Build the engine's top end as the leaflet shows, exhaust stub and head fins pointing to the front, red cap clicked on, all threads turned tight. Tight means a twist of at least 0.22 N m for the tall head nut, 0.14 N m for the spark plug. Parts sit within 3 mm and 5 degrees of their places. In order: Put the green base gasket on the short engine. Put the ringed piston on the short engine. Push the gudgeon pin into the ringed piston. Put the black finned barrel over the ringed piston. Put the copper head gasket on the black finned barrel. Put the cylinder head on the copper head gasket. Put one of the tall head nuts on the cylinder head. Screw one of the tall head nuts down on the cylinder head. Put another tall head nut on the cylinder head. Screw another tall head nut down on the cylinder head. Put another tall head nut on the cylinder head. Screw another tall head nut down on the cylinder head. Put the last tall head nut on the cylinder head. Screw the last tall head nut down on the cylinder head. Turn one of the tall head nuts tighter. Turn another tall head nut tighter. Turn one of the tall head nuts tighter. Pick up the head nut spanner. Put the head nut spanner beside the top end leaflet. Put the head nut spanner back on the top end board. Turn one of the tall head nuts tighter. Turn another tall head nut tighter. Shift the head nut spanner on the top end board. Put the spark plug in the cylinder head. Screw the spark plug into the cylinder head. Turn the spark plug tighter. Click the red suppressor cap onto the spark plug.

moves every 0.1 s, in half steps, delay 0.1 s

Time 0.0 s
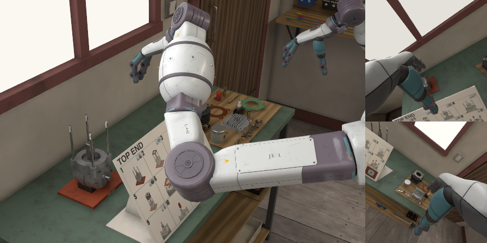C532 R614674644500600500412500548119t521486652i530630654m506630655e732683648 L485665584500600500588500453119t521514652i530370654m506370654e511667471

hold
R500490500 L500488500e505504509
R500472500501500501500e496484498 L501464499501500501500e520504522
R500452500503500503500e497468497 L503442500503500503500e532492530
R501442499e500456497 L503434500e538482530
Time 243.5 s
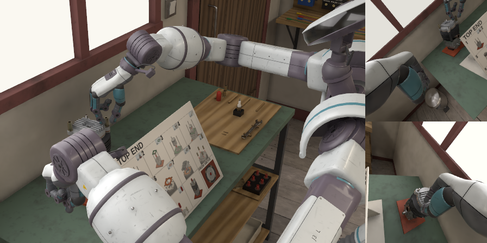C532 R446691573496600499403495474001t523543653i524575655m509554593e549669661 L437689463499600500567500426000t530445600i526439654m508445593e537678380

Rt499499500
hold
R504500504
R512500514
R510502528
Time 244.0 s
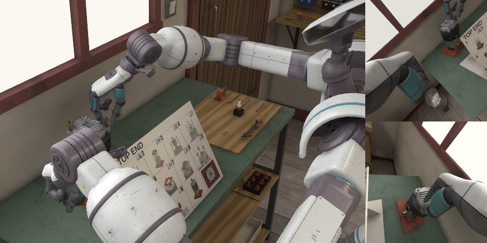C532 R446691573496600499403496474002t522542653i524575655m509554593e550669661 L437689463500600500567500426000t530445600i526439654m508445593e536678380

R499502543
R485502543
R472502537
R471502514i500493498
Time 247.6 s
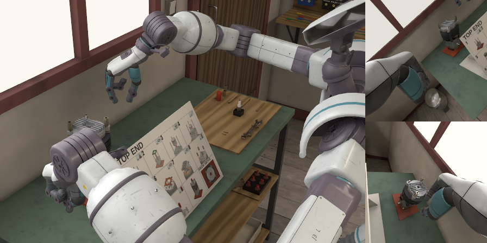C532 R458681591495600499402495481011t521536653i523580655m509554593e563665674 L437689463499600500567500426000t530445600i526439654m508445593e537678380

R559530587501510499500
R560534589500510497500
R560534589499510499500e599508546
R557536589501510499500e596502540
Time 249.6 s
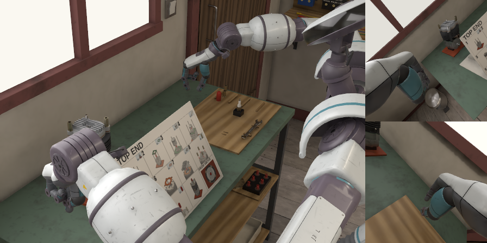C532 R519717684495600500402495517011t521536653i523580655m509554593e661657695 L437689463499600500567500426000t530445600i526439654m508445593e537678380

R559534590501510499500
R560536589501510499500
R559534587500510500500
R559534587500510500500e535484488
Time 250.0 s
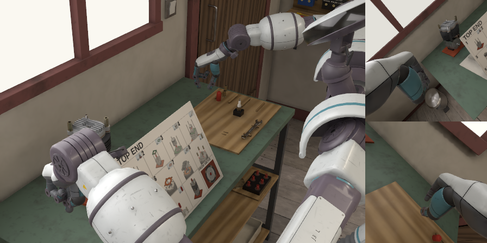C532 R531724703496600501403496524011t521536653i523580655m509554593e671651693 L437689463499600500567500426000t530445600i526439654m508445593e537678380

R560534589500510500500
R559534590500510500500
R560536589501510499500
R556532585501510499500
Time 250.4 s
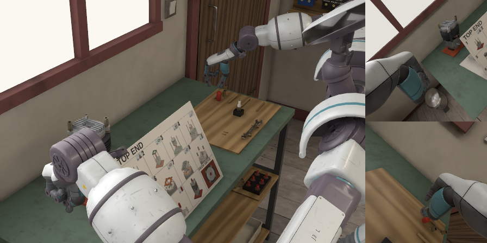C532 R544731722496600501405496531011t521536653i523580655m509554593e678648690 L437689463499600500567500426000t530445600i526439654m508445593e537678380

R554530581501510501500
R545526567501508501500
R534520549500506500500
R517508526
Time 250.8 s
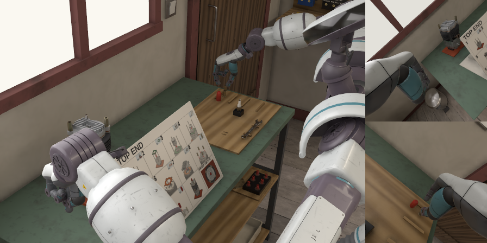C532 R555737739496600501407495537011t521536653i523580655m509554593e680646689 L437689463499600500567500426000t530445600i526439654m508445593e536678380

hold
hold
R499500499
hold
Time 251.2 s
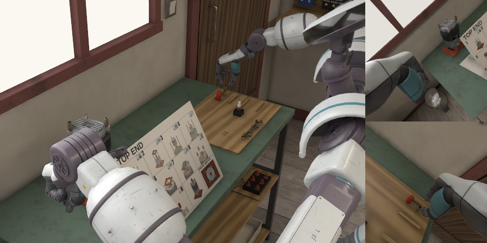C532 R557738742496600501408496538011t521536653i523580655m509554593e680646689 L437689463499600500567500426000t530445600i526439654m508445593e537678380

hold
hold
R497516500
R496532502
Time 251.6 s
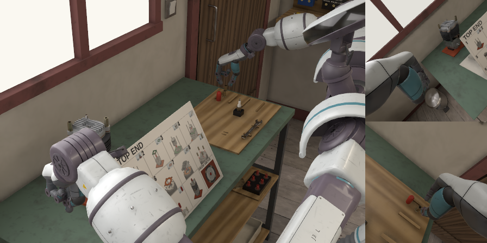C532 R557739742496600501408495538011t521536653i523580655m509554593e680646689 L437689463499600500567500426000t530445600i526439654m508445593e536678380

R497538500
R500532500501502499500
R500528500
R500522500
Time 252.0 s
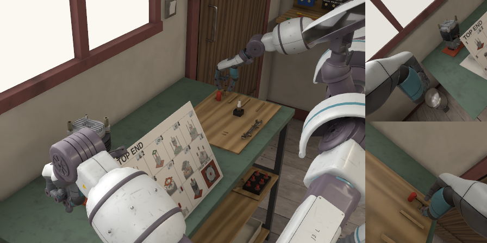C532 R556746742496600502408496539011t521536653i523580655m509554593e678648690 L437689463500600500567500426000t530445600i526439654m508445593e536678380

R500514500
hold
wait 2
Rt500504500i501496500
Rt500505500i501494500
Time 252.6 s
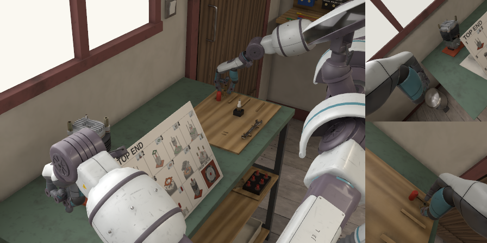C532 R556748742496600502408496539011t521536653i523580655m509554593e677649691 L437689463499600500567500426000t530445600i526439654m508445593e536678380

Rt500505500
Rt500504500i500494500
Rt500504500i500495500
Rt500504500i501495500
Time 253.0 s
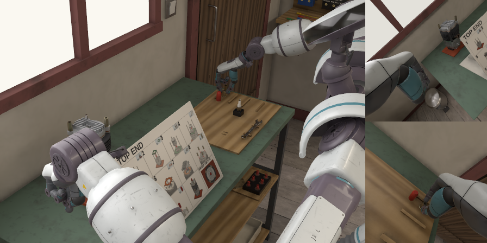C532 R556748742496600502408496539003t522541653i524574655m509554593e677649691 L437689463499600500567500426000t530445600i526439654m508445593e537678380

Rt500501500i500498500
Rt500504498i501494498m500500498
Rt501509497i502490496m500499496
Rt501512496i502488495
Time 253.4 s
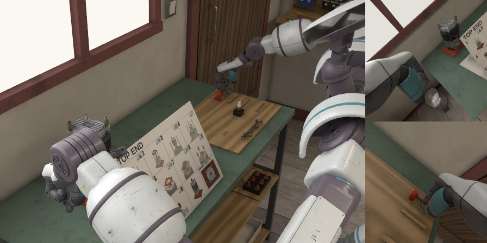C532 R556748742496600502408496539001t521542653i524572656m509554593e677649691 L437689463499600500567500426000t530445600i526439654m508445593e537678380

Rm500500496
Ri501490497m500500496
Rm500500496
Rt502511497m500500496
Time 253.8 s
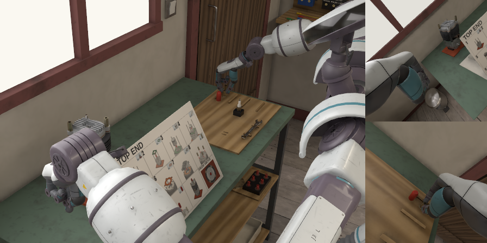C532 R556748742496600502408496539000t521543653i524570654m509554588e677649691 L437689463500600500567500426000t530445600i526439654m508445593e537678380

hold
R500484500m500500496
R500456500e517494493
R492430488500498500500m500500496
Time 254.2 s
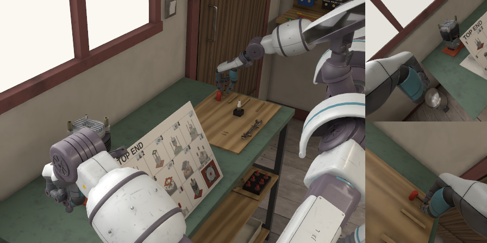C532 R556748742496600502408496539000t521543653i524571655m509554583e677648690 L437689463500600500567500426000t530445600i526439654m508445593e536678380

R477420469500496500500
R458430448500494500500
R438450431500492500500m500502499
R429466420499490499500
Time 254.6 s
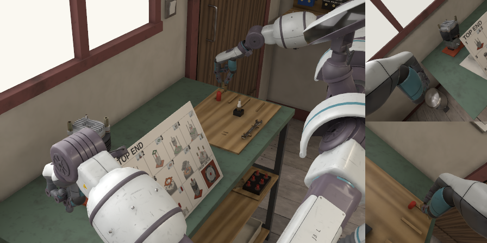C532 R552733736496600502407495537000t521543653i524571655m509554580e680646689 L437689463499600500567500426000t530445600i526439654m508445593e537677380

R429472417499488499500
R432470417500488500500
R430470416499490501500
R430468416499490501500
